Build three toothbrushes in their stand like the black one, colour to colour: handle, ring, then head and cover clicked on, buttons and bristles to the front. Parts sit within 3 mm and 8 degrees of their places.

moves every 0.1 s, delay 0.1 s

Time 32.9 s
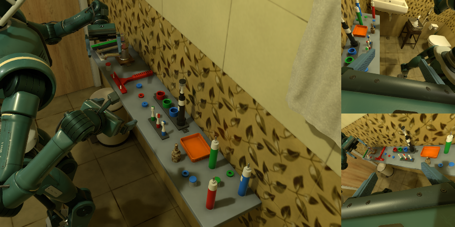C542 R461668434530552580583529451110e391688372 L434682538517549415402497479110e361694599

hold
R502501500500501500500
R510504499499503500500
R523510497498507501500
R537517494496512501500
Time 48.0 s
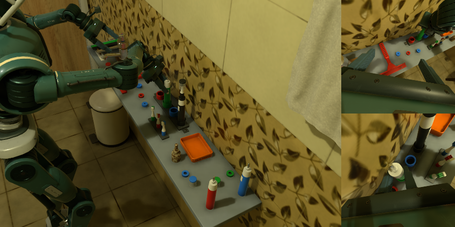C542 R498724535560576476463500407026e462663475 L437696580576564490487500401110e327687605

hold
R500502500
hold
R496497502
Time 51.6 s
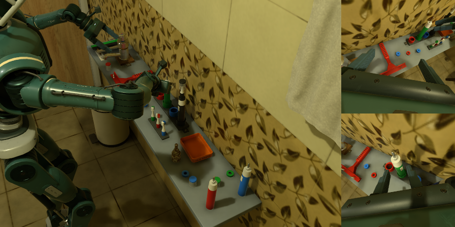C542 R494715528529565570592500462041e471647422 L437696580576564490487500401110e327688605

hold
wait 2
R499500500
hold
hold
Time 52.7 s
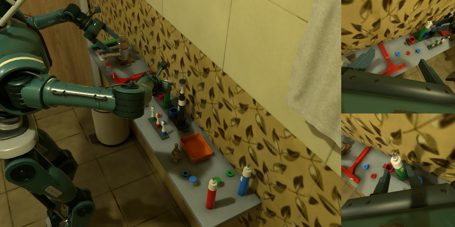C542 R495718531529565570592500461041e472649425 L437696580576564490487500401110e327688605

R507515515
R506512513
R503507507
hold
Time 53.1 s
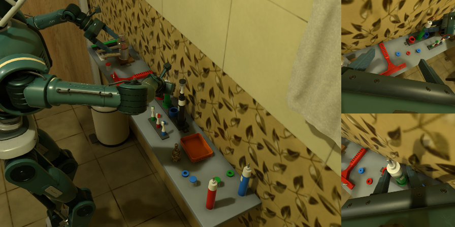C542 R498724538529565570592500462041e473652433 L437696580576564490487500401110e327688605

R500500500
R500500500500500500460
R500500500500500500460
R500500500500500500463
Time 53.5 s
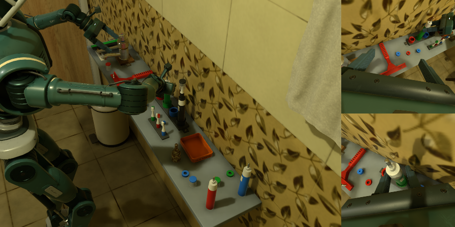C542 R498725538529565570592500461032e473653434 L437696580576564490487500401110e327688605

R500500500
hold
hold
R500500500500503500500
R501500500500507500500
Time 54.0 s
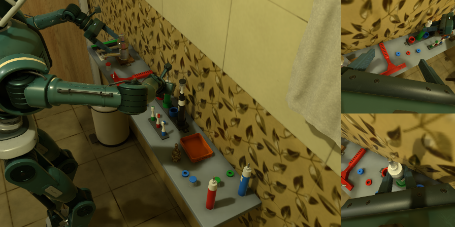C542 R498725538530565570592500461026e473653434 L437696580576564490487500401110e327688605

R501500499500511500500
R502499499500514500500
R502500499500517500500
R502500499499518500500e499510510
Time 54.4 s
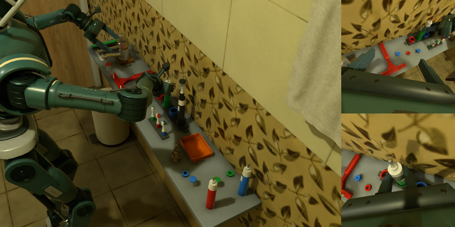C542 R499724538542564564584500445026e472659433 L437696580576564490487500401110e327688605

R502500499499518500500
R502500498500518500500
R502500498500518500500
R502500498500518500500
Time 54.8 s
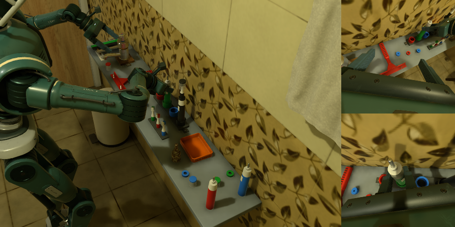C542 R499724537558564550565500424026e471664438 L437696580576564490487500401110e327688605

R502500498499518499500
R502500498499518499500
R502501498500518500500
R502501498500518500500e496503521
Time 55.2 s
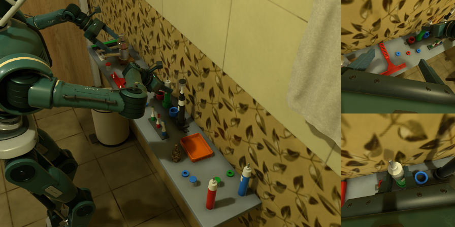C542 R500724537569565532542500409026e470668446 L437696580576564490487500401110e327688605

R502501498499518500500
R502501498499518499500e495499524
R502501497500518499500e495497525
R502501497500517499500
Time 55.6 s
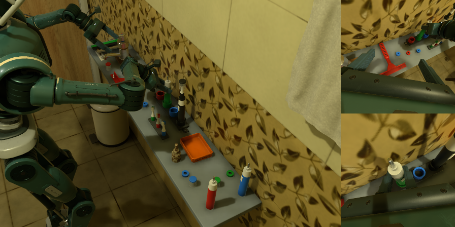C542 R500724536575564513517500401026e468669455 L437696580576564490487500401110e327687605

R502502498499517500500e494495523
R501502498499516500500e494492523
R501502498499512499500
R501503498500508499500
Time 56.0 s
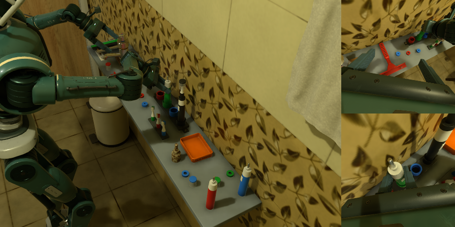C542 R500724535576565496495500400026e466666466 L437696580576564490487500401110e327688605

R502503498500504500500
hold
hold
R502503499499500500514
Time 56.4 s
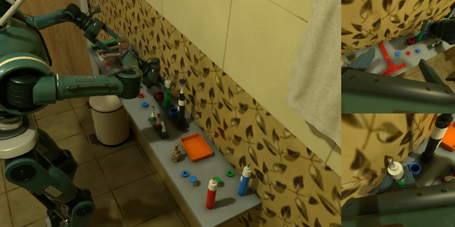C542 R500724535576565490487501401026e465667468 L437696580576564490487500401110e327688605

hold
R501502500
hold
R497498501
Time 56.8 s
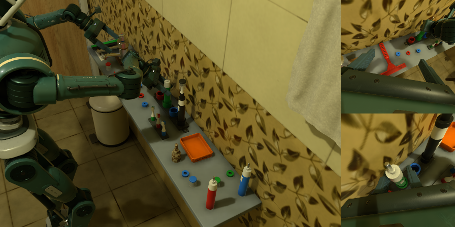C542 R500725535576564490487500401040e465667468 L437696580576564490487500401110e327688605

R492493502
R486487503e501489503
R477480502e502480506
R470476498500499501507e504475502
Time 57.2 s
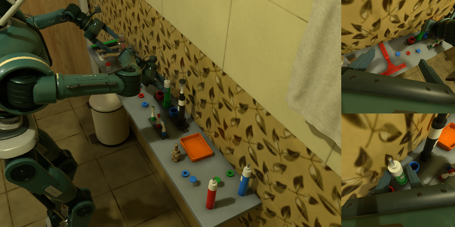C542 R496721536576564490487500401040e465665469 L437696580576564490487500401110e327687605

R471478482500496503500e510479484
R478482464500494505500e516483462
R489487453500491508500
R498490450500489509500
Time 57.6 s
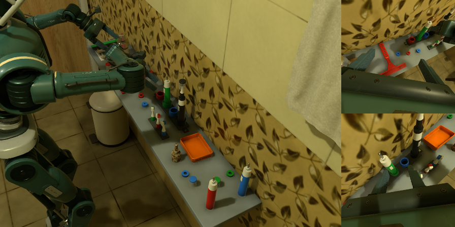C542 R485712526573568496494500400047e469656462 L437696580576564490487500401110e327688605

R506494450500488510500
R512497451500488511500
R516498451499488511500e494487426
R517498451498487510500
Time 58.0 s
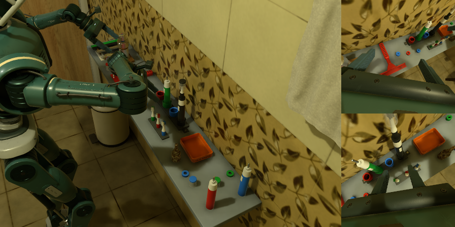C542 R488710504561579508512500401047e473651432 L437696580576564490487500401110e327688605

R517498452498487510500
R517498452498488510500
R518498451497487510500
R518498451496487510500
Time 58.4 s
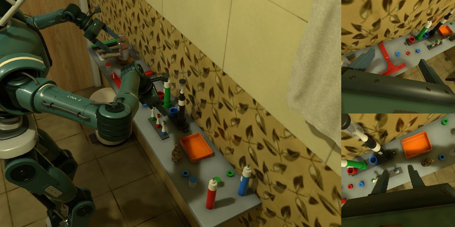C542 R495709483546587515531500405047e464648404 L437696580576564490487500401110e327688605

R518498451496487509500
R519497451496487509500
R521497452495487509500
R522497452494487508500
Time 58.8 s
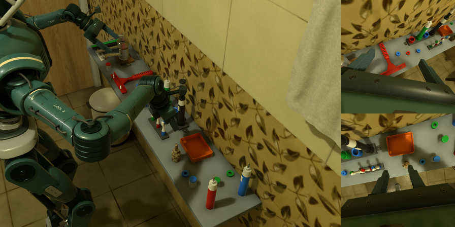C542 R503708461529594517549501413047e453647387 L437696580576564490487500401110e327688605

R524496453493486508500e494496495
R526496454493486508500e499496500
R527495455493487508500e504495505
R528495454492487507500
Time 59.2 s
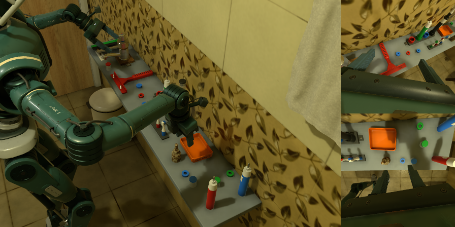C542 R514706441514598512565500424047e450646384 L437696580576564490487500401110e327687605

R529494455492486506500
R528495454492487506500
R528495456491488506500
R526496459491488505500
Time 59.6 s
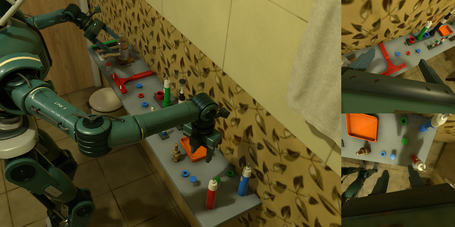C542 R526704421502600503578501437047e454645389 L437696580576564490487500401110e327688605

R520496468493491504500
R514497478495494502500
R507499489
hold
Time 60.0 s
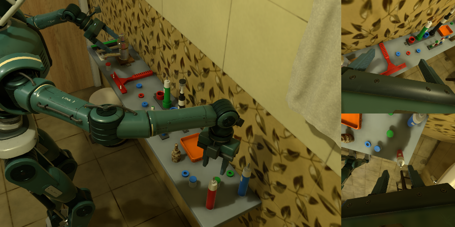C542 R533702410496600495585501447047e461644398 L437696580576564490487500401110e327688605

R500500499499500500500
hold
R501500500
hold
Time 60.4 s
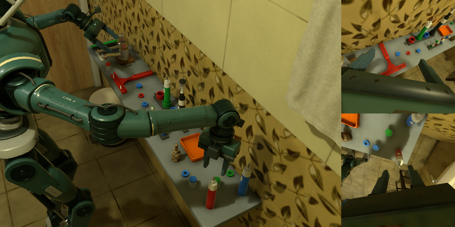C542 R533702409496600494585500447047e461644399 L437696580576564490487500401110e327688605

hold
R500508499
R500517498
R500526497
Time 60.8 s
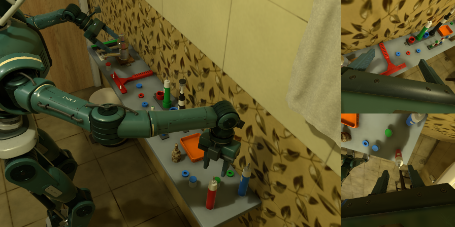C542 R534704409496600494585500447047e462645399 L437696580576564490487500401110e327688605

R500531496
R500530497
R500526497
R500523498
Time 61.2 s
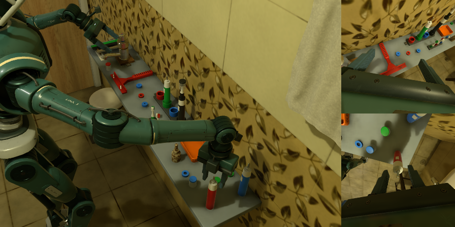C542 R534715407496600494585500447047e462649399 L437696580576564490487500401110e327688605

R499521499
R499518499
R500514499
R500508499
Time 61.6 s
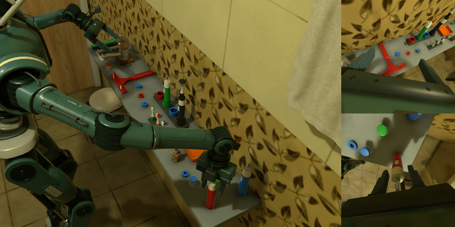C542 R533725407496600494585500447047e462653401 L437696580576564490487500401110e327688605

hold
hold
R500500500500500500460
R500500500500500500460
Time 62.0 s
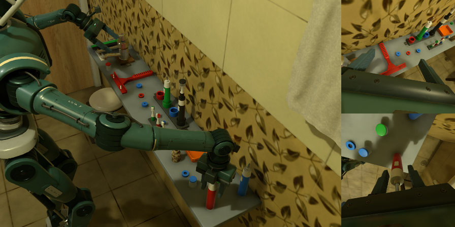C542 R533727407496600494585500448047e463654401 L437696580576564490487500401110e327688605

R500500500500500500460
R500500500500500500463
hold
hold
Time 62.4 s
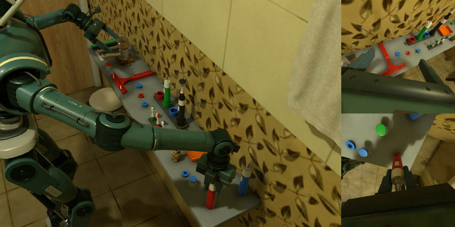C542 R533727407496600494585500448026e463654401 L437696580576564490487500401110e327688605

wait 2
R500490500
R499480502500499500500
R498473508500495500500
R495469517500491500500e496484493 Le501500500
